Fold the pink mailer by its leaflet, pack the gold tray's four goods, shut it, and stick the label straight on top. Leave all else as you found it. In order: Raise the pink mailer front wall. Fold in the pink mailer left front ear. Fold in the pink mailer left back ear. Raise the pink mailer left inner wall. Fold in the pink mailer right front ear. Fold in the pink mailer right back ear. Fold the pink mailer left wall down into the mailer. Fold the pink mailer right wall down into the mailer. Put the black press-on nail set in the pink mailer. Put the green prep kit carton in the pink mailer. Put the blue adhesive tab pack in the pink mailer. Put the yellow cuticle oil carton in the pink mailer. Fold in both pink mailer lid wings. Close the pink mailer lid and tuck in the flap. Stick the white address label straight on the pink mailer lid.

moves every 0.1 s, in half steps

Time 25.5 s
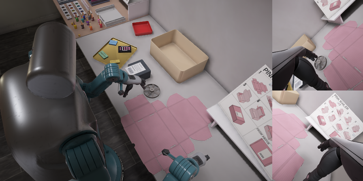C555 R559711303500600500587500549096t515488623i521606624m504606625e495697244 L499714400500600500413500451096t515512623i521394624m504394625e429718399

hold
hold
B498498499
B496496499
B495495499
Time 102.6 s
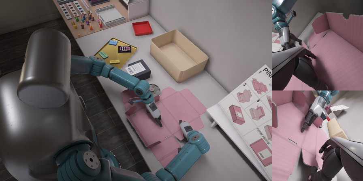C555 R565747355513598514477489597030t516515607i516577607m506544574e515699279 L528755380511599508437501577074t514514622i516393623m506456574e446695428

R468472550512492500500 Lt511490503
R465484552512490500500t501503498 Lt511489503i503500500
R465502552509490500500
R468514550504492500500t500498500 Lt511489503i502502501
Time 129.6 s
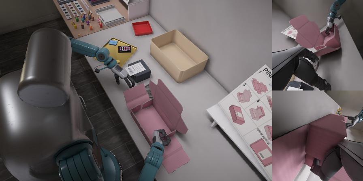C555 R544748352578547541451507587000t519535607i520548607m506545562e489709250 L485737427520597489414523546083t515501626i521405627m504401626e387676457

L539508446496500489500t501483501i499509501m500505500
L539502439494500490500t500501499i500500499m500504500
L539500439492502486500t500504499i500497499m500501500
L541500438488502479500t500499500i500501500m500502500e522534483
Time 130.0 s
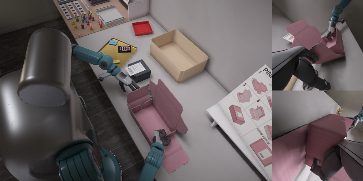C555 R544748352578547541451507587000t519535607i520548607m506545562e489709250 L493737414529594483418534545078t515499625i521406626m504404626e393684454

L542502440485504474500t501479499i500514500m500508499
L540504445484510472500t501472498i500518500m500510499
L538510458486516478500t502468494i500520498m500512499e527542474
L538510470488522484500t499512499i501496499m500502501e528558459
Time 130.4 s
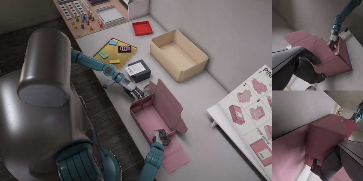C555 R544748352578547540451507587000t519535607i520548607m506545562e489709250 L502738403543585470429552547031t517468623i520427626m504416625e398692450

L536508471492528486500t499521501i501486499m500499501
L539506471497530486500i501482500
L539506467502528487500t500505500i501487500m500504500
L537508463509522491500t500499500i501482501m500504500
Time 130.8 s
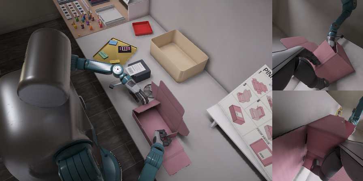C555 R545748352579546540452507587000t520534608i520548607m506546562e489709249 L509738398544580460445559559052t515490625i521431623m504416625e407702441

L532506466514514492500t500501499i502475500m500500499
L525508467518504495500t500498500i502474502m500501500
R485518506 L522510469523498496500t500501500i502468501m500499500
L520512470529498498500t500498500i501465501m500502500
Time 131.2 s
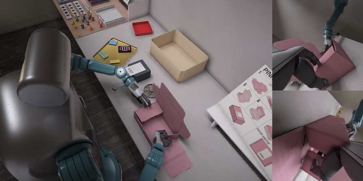C555 R546748351580544540452508587000t520533609i519549609m506545563e489708249 L513738394547583471450552569049t515489625i521434622m504417625e412701441

L518516474534498499500i501460500m500501500
Rt501525482i505481481 L514520476537496500500t500498500i501458500m500502500
L512528477539494501500i502455499
L513534479538492499500t500497500m500503500
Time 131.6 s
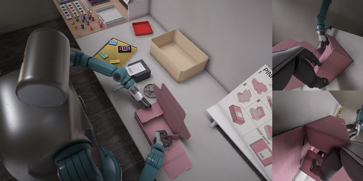C555 R546748351580544540452508587000t520533609i519549610m506545563e489708249 L514737393549587494448534579046t515488625i520436621m504419625e415696445

L515542482540492498500i502453499
R504504500500500500500 L505504502498500501500i503451500e500498500
L505504504489502504500i503449500
Li503479497
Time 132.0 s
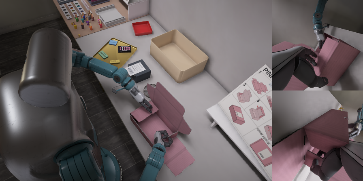C555 R547748351580545539452508587000t520535608i520548607m506545562e489708249 L515737393550587497449532579064t515486625i522393622m504421625e415697444

Ri504483485 Li499518503
Li498529505
R498506501 Li498525503
Li499515501
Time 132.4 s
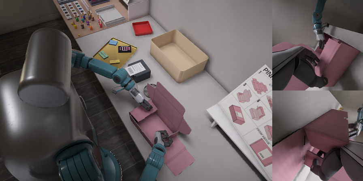C555 R547748351580545540452508587000t520535608i520548607m506545562e489708249 L515737392550587498448531580052t515486625i521416625m504421625e415697444

R498506501502500499500 Li500510500
Lt500503500i500504500m500497500
R498504501503488501500 L497504499493498499500
R499506498502476503500 L494504494479496500500t500502500i500503500m500498500
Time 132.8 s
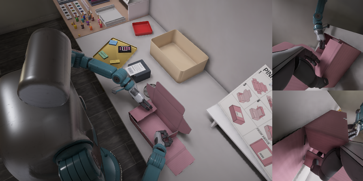C555 R547748351578545543449507586000t520535608i520548607m506545562e493706248 L514737392550586497448533579053t515487625i521420625m504419625e415697444

R505510488503480501500 L492504491473494501500t500504500i501498500m500496500
R504512486504490495500 L491506489473494501500t500501500i501499500m500499500
R498516492505496493500 L490506487473496501500t500505500i501493500m500495500
R493520495507496492500 L495506487473496501500t500501500i500497500m501500500
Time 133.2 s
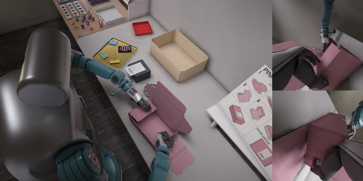C555 R548748350575544550442506581000t520535608i520548607m506545562e504696245 L512738389550584479444550567059t515491625i521417625m504415625e412698444

R491522496 L502506487482496501500i500496500m500499500
L509504483493496499500m500501500
R491522496 L509502488
L505502493
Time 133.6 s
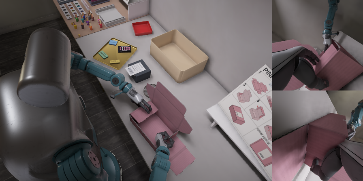C555 R548748350574545550442506581000t520535608i520548607m506545562e505695245 L513739387551583476443553562062t515491625i521414625m504416625e412699443

Lt501497500i500502500m500501500
Lt501493500i500505500m500502500
hold
L502504492504500503500t501493500i500505500m500502500
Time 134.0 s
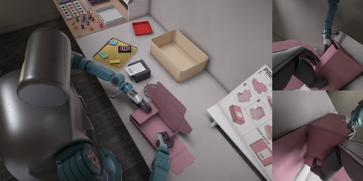C555 R548748350574545550442506581000t520535608i520548607m506545562e505695245 L513739386551583476443553563057t515488625i521416625m504417625e412699443

L506506485509496504500i500504500m500502500e509504495
L506506483518494504500t501498500i500501500m500501500e507516484
L507508484526496501500t502501500e501530469
L507512487531494503500t502498500e501536461
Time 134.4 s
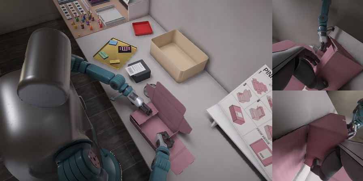C555 R547748350574545550442506581000t520535608i520548607m506545562e505695245 L513740385550586491440542568058t513492624i521418625m504418625e413702440

L507512492533494502500t503496500i500502500m500501500e503534460
L506512494533492502500t503491500i500505500m500502500e505530460
L506512494533492502500t502492500e506526462
L505508497523494501500t502492500m500502500
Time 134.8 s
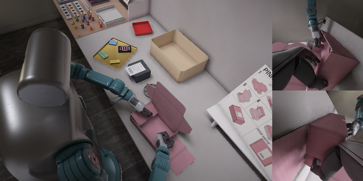C555 R548748350574545550442507581000t520535608i520548607m506545562e504695245 L514742384548586514436524573054t514490624i521421625m504420625e414708432

Lt501492500i500504500
Lt501491500i500505500m500502500
Lt501491499m500503499
Lt501489499i500506499
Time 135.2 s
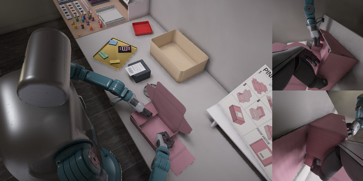C555 R548748350574545550442507581000t520535608i520548607m506545562e504695245 L514742385548586516436523573050t513488624i521422626m504423625e414709430

Lt502488499i500507499m500503500
Lt502492499i500505499m500501500
Lt502494500i500502500
Lt501496500i500501500m500499500
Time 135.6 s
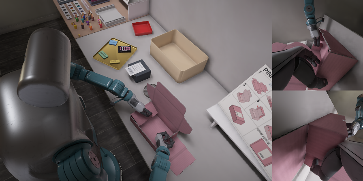C555 R548748350574545550442507581000t520535608i520548607m506545562e504695245 L514742385548586516435523573048t513487624i521424625m504424625e414709430

L505506497504500500500t501497500
L504512500519502501500t500499500i500501500m500500501
L505518502531502501500t502498500i500500501m500499500
L505520504532502500500t502486498i500507499m500503499
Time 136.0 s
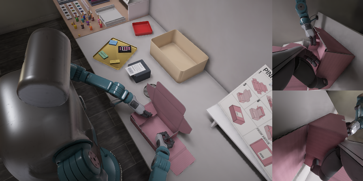C555 R548748350574545549442507581000t520535608i520548607m506545562e504696245 L514744385549584526436514576049t514487624i521423625m504424625e416710429

L504520507532502500500t502492500i500505500m500502500
L503520505529502498500t501493500i500506499m500502500
L503518505525502495500t500495500i500506499m500502500
L500518504525504500500t500493499i500506499m500503500
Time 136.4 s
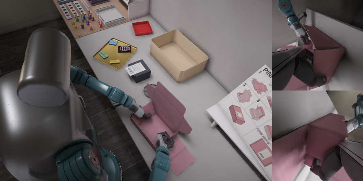C555 R548748350574545549442507581000t520535608i520548607m506545562e504696245 L514747387551574543438497578038t515480624i521428625m504426625e417712426

R490520499 L500518504526506501500t500492499i500506500m500504500
R491516500 L500514504526506501500t500492499i500506500m500504500
R494512501507498492500 L501508506520504503500t500491499i500506499m500504499
R495508503508498493500 L500506504510502501500t500491498i500507498m500505499
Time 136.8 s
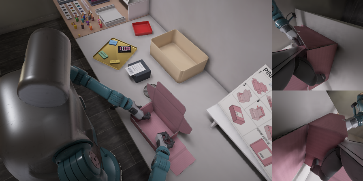C555 R548748349575545549443507582000t520535608i520548607m506545562e503697245 L514749388552568552441485579028t514475623i521432625m504431625e418712425

R496504505 L500506504501500497500t500491498i500508498m500505499
R497504504 L500504504495498496500t500491498i500509498
L500504504493498495500t501490498i500510498m500503500
L500502504494498494500t501489498i500511498m500503500
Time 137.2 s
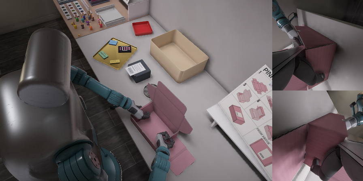C555 R548747350575545549443506582000t520535608i520548607m506545562e503696245 L514749389554568550440489579022t514472623i521433625m504436624e417712425

L499502507495498496500t501488498i499513497
L499502507495496496500t501487497i499514496m500503499
L499502507494496497500t502486496i499516495m500504499
L500502509494498497500t502485496i499518495m500506499
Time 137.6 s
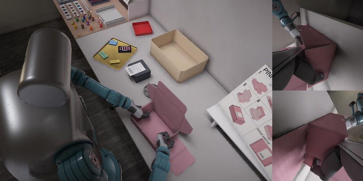C555 R548747350575544549443506582000t520535608i520548607m506545562e503696245 L513749389555568548438494579019t513469623i521434625m504437624e414712425

L500502509495498496500t503485495i499519494m500506498
Lt503484495
Li499519493m500507497
Lt503483494i499520493
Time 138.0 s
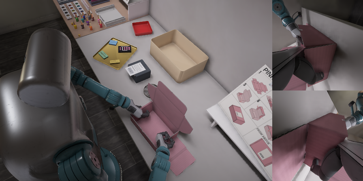C555 R548747350575544549443506582000t520535608i520548607m506545562e503696245 L513749389556568547438496578016t513468623i521435625m504438624e413713425

Lt503481494i499520493m500508498
hold
Lt504480494i499517494m501507498
L501500502t504480493i499516494m501507497
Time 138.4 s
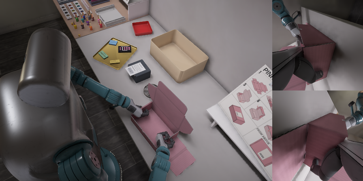C555 R548747350575544549443506582000t520535608i520548607m506545562e503696245 L513749390555568548438496578004t513463622i520444623m504443623e412712426

Lt504480492i500515494m500507497
Lt504481493i500515494m500508497
Lt504480492
Lt504478491i498516493m501509497
Lt503479492i498515494m500508497
L503508501t503484494i499512495m500506497
L503516501t502487496i499510496m500505497
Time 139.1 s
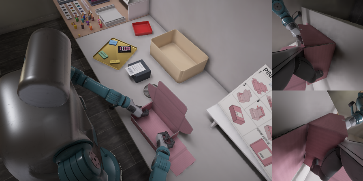C555 R548747350575544549443506582000t520535608i520548607m506545562e503696245 L513749390556568548438496578004t513463623i520445624m504444624e412713426

L501524502t503488497i500509497
L501530502t503488496m500504498
L499534503t504486495i500508497
L499536503499500503500i500507497
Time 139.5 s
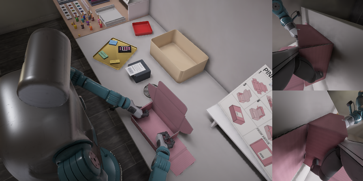C555 R548747350575544549443506582000t520535608i520548607m506545562e503696245 L513751390556567548438497578004t512465623i521446624m504445623e412713425

L497538504t505485495i500506497m500501500
hold
Lt506485495i500504498
Lt506486496
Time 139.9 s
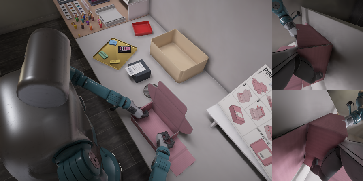C555 R548747350575544549443506582000t520535608i520548607m506545562e503696245 L513752390555569546437497578005t510466623i521447623m504445623e413713425

hold
R495506503504498495500 L499522503503500498500
R497506502503498498500e493508499 L503510501502500499500i499504499
R483504514503502498500e461536508 L500504509501506497500t506487496
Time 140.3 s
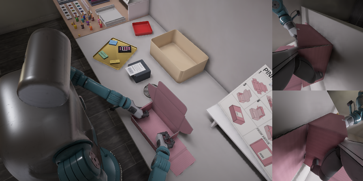C555 R548748349575545548443506582000t520535608i520548607m506545562e501698245 L513752390553571546437497578005t511466623i521446623m504445623e413713425

R464504522503510498500 L494504526501516497500
R451504523503516498500 L491506542501520497500t505486496i500507498m500502500
R452504520503520496500 L488506544501522497500t504486496
R462504514503516496500 L490506535501518497500
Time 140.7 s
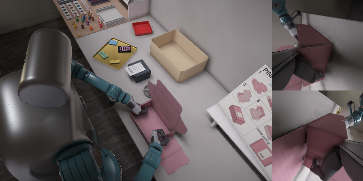C555 R542748352579545541451507587000t520535608i520548608m506546562e481713252 L512752395558570541445497584005t512465623i521446624m504445624e411707435

hold
Lt503487496
Lm501503499
hold
L500504504t501493498i500504498m500501499
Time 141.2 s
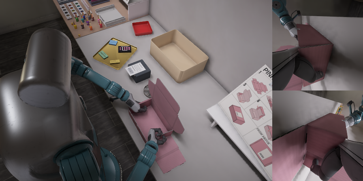C555 R539748353581545537456507590000t520535608i520548608m506545562e476715254 L511752398561570538450497586005t512465624i521446624m505445624e411704438

L502502503503502498500t501500500i500501500m499500500
L505498504t500501500i500499500m499499500
L505496504503502496500t500502500i500498500m500498500
Rt500513493i502490493 L498482501500502500500t499502500i500498500m500497500
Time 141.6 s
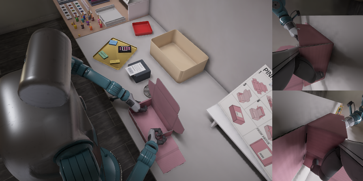C555 R539748353581545537456507590000t520535608i520548608m506545562e476715254 L512751398562569538450496587008t513467624i521444625m504443624e411704438

Rt500501500i500499500 L490460494495500507500t499503500i500497500m500497500
R493496499t500499500i500501500 L482436489489498518500t501508500i500489500m500490501
R488480495t500498500i500502501 L476418486487496526500t502508500i500489500m500490501
R485462490503502501500t500498499i500502500 L480424481485492527500t503501501i500496501m500496501
